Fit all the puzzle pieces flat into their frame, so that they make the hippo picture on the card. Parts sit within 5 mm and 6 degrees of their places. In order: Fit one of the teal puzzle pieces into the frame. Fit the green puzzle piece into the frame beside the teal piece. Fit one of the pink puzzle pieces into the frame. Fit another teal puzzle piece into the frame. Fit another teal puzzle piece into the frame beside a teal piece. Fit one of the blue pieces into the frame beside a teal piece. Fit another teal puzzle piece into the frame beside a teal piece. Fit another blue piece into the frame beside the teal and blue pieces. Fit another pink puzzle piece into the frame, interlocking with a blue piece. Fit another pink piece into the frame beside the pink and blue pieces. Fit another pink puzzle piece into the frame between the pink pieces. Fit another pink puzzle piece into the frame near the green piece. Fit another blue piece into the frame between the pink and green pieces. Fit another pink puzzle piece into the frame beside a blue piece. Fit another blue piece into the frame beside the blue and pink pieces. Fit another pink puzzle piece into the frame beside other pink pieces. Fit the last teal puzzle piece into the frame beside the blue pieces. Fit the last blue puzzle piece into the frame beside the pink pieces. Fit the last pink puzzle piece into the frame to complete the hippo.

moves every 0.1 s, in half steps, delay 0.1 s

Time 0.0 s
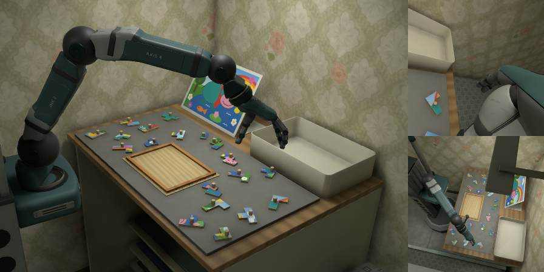C527 R540654541500600499600500492096t515488623i521606624m504606625e423591547

hold
R500498500
R500492500e500492500
R500484500e500484500
R500476500e500476500
R500470500e500468500
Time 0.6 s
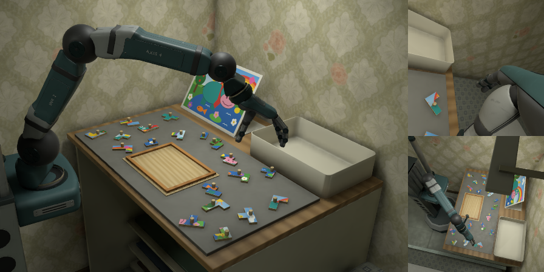C527 R540652541500600500600500492096t515488623i521606624m504606625e423589547

R500462500e500462500
R500456500e500460500
R500450500e500460500
R500452500e500460500
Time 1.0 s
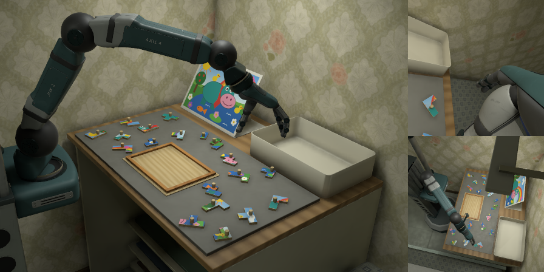C527 R540644541500600500600500492096t515488623i521606624m504606625e423582547

R500460500e500460500
R500460500e500460500
R500460500e500460500
R500462500e500460500
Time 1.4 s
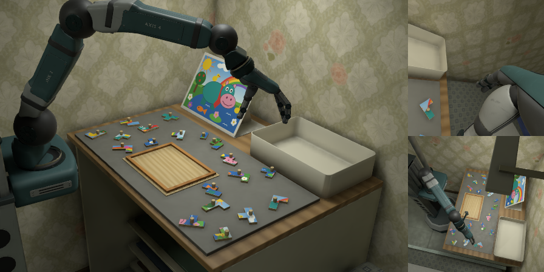C527 R540634541500600500600500492096t515488623i521606624m504606625e423573547

R500462500e500460500
R500462500e500460500
R500458500e500460500
R500460500e500460500
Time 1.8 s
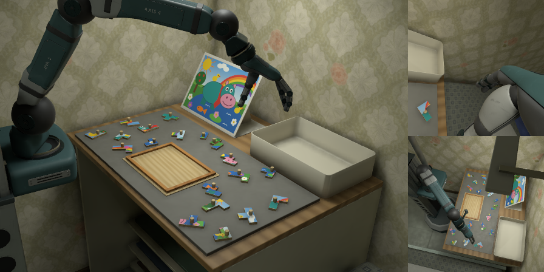C527 R540624541500600500600500492096t515488623i521606624m504606625e423562548

R500462500e500460500
R500460500e500460500
R500458500e500460500
R500460500e500460500
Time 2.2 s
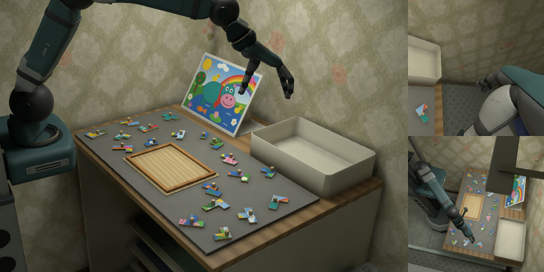C527 R540615541500600500600500492096t515488623i521606624m504606625e423553548

R500460500e500460500
R500460500e500460500
R500462500e500460500
R498460500e500460500
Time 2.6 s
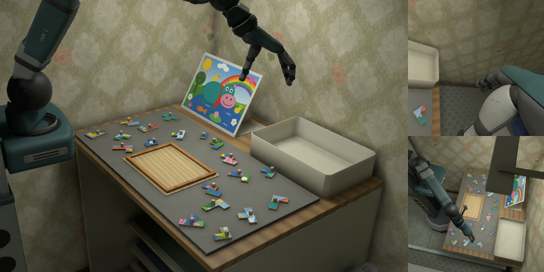C527 R540607541500600500600500492096t515488623i521606624m504606625e423546547

R500460500e500460500
R500460500e500460500
R500462500e500460500
R500462500e500460500
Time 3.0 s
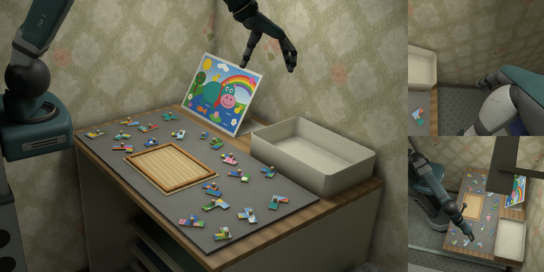C527 R540599541500600500600500492096t515488623i521606624m504606625e423537547

R500458500e500460500
R500460500e500460500
R500460500e500460500
R500462500e500460500
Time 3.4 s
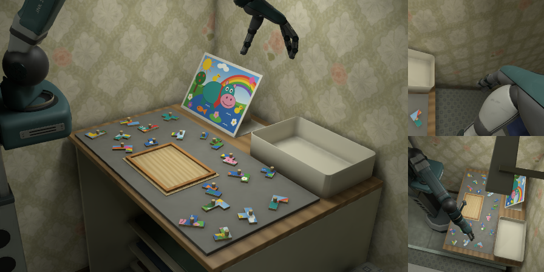C527 R540590541500600500600500492096t515488623i521606624m504606625e423528547

R500460500e500460500
R500460500e500460500
R500462500e500460500
R500466500e500460500
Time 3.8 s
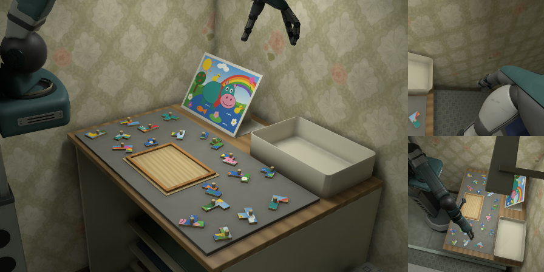C527 R540581541500600500600500492096t515488623i521606624m504606625e423520547

R500472500e502460500
R500480500e500472500
R500488500e500486500
R500494500
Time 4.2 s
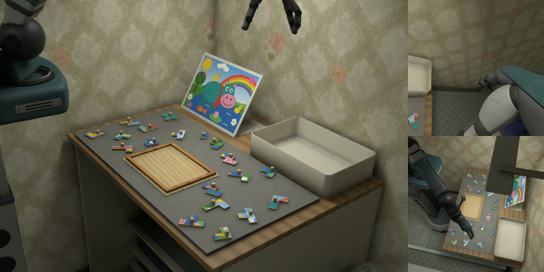C527 R540575541500600500600500492096t515488623i521606624m504606625e424512547

hold
hold
R499502504t500501500i500499500m500499500
R496524520500496500500t500512501i500488501m500488500
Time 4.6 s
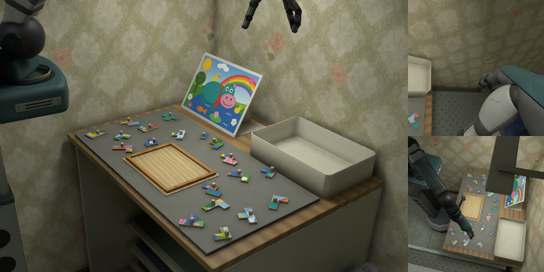C527 R540575541500600500600500492096t515488623i521605624m504606625e423511548

R492550537500494500500t500511501i500487501
R490576555500490500500t500514501i500487501m500488500
R488594565500488500500t500513500i500488500m500488500
R487602569500488500500t500513500i500489500m500488500
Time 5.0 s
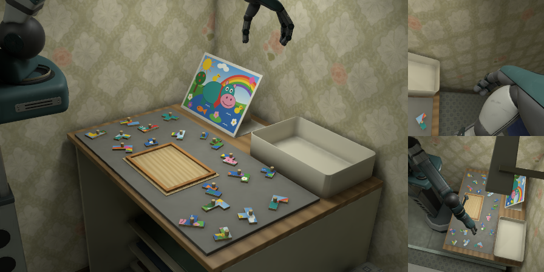C527 R538590552500600499600500499072t515504625i521589626m504592625e425512550

R487606569500488500500t500512500i500490500m500488500
R486608567500488500500t500512500i500489500m500488500
R486608565500488500500t500510500i500488500m500488500
R489610563500490498500t500509500i500488500m500488500
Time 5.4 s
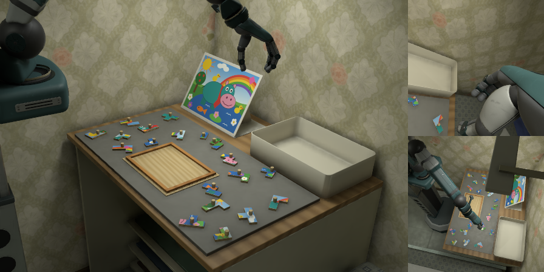C527 R535614566500600499600501508043t515518624i521575626m504576625e431516554

R490612559502490498500t500508500i500494500m500495500
R488614555500490500500t500503500i500496500m500495500
R489616553500490500500t500503500
R490618547502492500500t500502499i500497499
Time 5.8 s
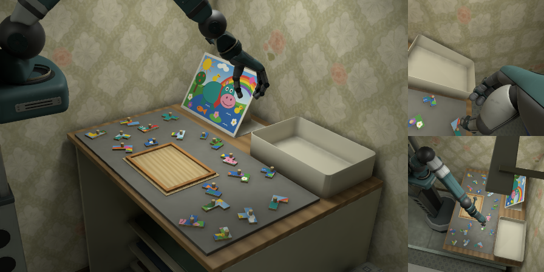C527 R533636576500600499599500515030t515524625i521568626m504569625e440522558

R493620543502494500500t501507498i500494498m500497499
R494620538500494498500t500501500i500501500m500499500
R493620531500494498500i500502501
R495620525500496498500i500503501m500501500
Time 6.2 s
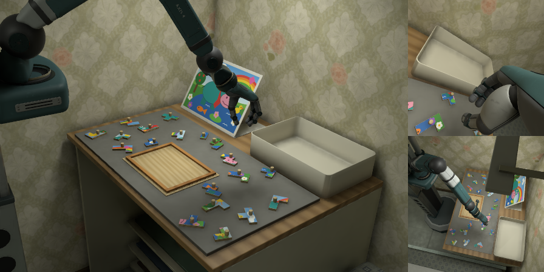C527 R532663585500600500598500520023t516528624i521565625m504567625e452537564

R496616520500496498500
R498596512
R499568506
R500536502
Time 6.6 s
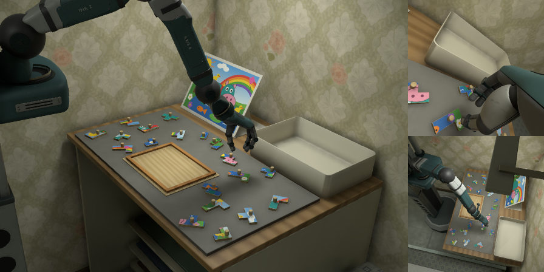C527 R531686588500600500597500522026t515526624i521567625m504567625e462555569

R500510500500500500500
hold
hold
hold
R502526498
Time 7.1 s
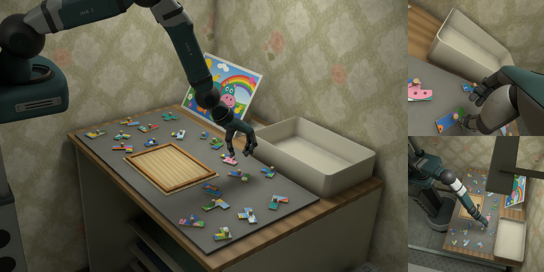C527 R531689589500600500597500522026t515526624i521567625m504567625e463558569

R505550497
R505556497
R505548497
R502528498
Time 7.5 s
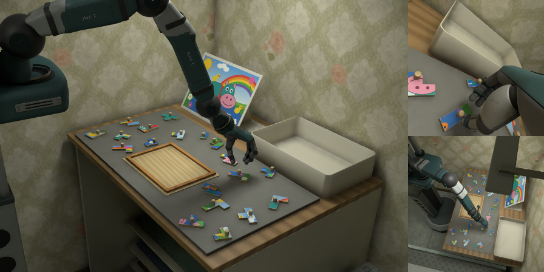C527 R531697588500600500597500522027t515526624i521567625m504567625e465566569

hold
R500500500
hold
Rt500505500i500495500m500496500
R500504500
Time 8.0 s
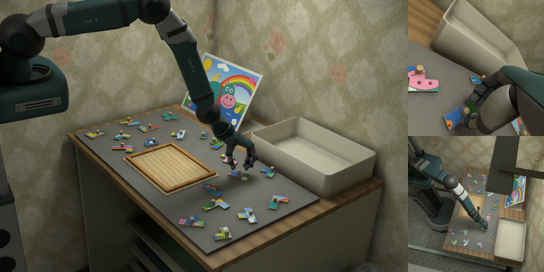C527 R532701588500600500597500522027t515526624i521567625m504567625e466570569

R502510500t500505500i500495500m500496500
R502516500t500505500i500494500m500495500
R500518500t500504500i500495500
R500514500t500504500i500494500m500495500
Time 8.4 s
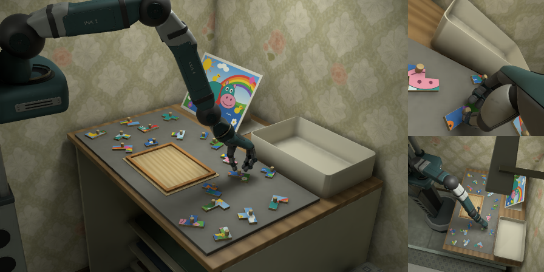C527 R532703588500600500597500522016t515531624i521561626m504563625e466572569

R500508500t500504500i500494500m500495500
Rt500505500i500494500m500495500
R500502500t500499500i500499499m500495500
Rt500501499i500498499m500499500
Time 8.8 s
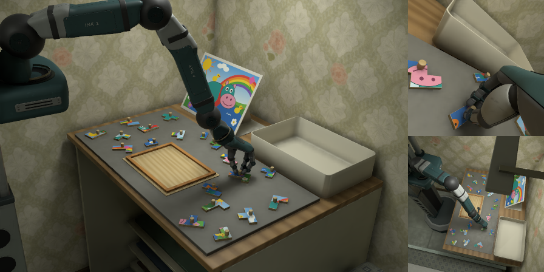C527 R532705588500600500597500522006t515535625i521555626m504557625e467573570

Rt500506498i500496498
R498496500t500506498i500496499
R498474500t500505499m500500499
R494448501498496500500i499498500m500498499
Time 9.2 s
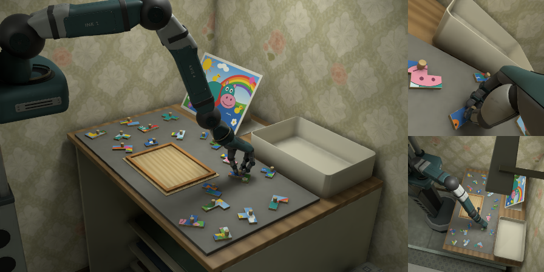C527 R532705588500600500597500522003t515536624i521553625m504557626e467573570

R467436511486476497500
R436440521472454496500
R414464529464438498500
R401490532459430502500t500504499i500497499m500497499
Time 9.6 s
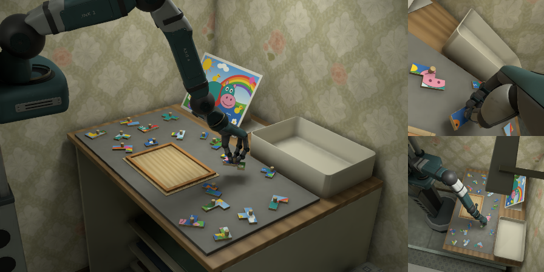C527 R525693590503599490592501539003t515537624i521553625m504557626e463560571

R399502532458426505500
R401502532460424508500
R403502533461424512500
R404504531462422516500
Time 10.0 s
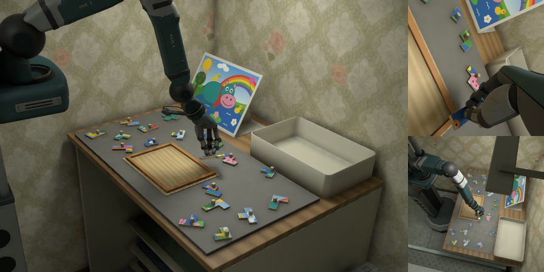C527 R501691596516591462552525581002t515537624i521551625m504557626e455550582

R408504528463422521500
R413502526464424523500
R413502525468424526500
R415502523469424530500
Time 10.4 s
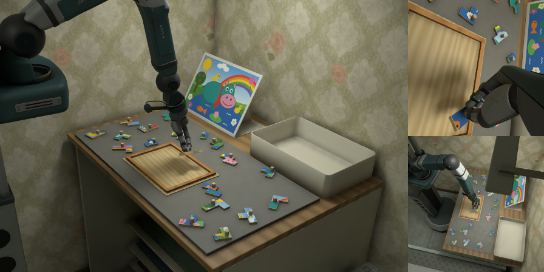C527 R482691601530582451496552585002t516537624i521551625m504557626e449548591

R418502521471424533500
R420504522473424533500
R424516519476428534500i500500499m501496498
R434530515479436530500
